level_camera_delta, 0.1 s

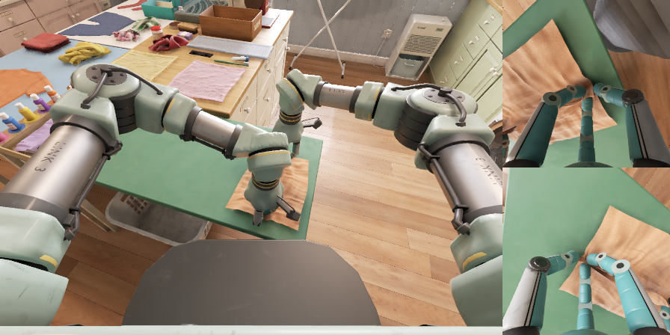R 108 535 476, 1 100 0, -33 0 -95, 11, tips 0 -21 147, 9 5 146, -8 3 146. L 30 535 269, 0 100 0, -32 0 -95, 10, tips 0 21 147, 9 -4 147, -7 -3 146. Base. Head 0 52. Camera 553, 0 79 62, 100 0 0

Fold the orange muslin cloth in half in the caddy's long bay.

R499487500500500500489t500500500i495498498m504500499 L500486500500500500490t500501499i495502498m504500499 B500500500
